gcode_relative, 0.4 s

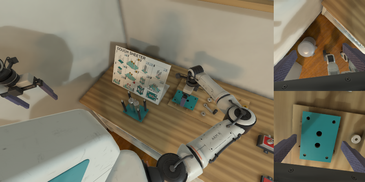R 419 -560 56, 0 0 -100, 64 -77 0, 124. L 509 222 348, 0 0 -100, 0 -100 0, 128. Base. Camera 44 -180 890, 54 -8 -84, -30 -95 -10

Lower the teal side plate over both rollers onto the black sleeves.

T1 G91 G1 X-2.1 Y1.8 Z-21.3
